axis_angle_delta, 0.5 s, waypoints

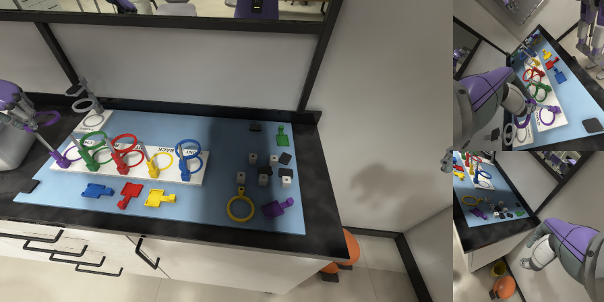R 346 -372 204, 0 0 -100, 84 54 0, 17, tips 15 24 124, 15 69 125, 7 44 74, -10 40 66. L 414 498 177, 20 5 -98, -15 99 2, 4, tips 15 -33 124, 16 -57 126, 6 -45 63, -10 -43 56. Base. Head 6 49. Camera 105 8 497, 65 7 -75, 10 -99 0

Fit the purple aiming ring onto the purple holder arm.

right position: 0.0 0.0 0.0; thumb: 0.0 0.0 0.0; index: 0.0 0.0 0.0; middle: 0.0 0.0 0.0; ring: 0.0 0.0 0.0
left position: 0.0 0.1 -0.1; rotation: -0.30 -0.68 -0.67 11.8; gripper: 0.0; thumb: 0.3 -1.6 -0.5; index: 0.3 1.6 -0.6; middle: 0.0 0.0 0.0; ring: 0.0 0.0 0.0
base: 0.0 0.0 0.0
head: -0.1 -0.2
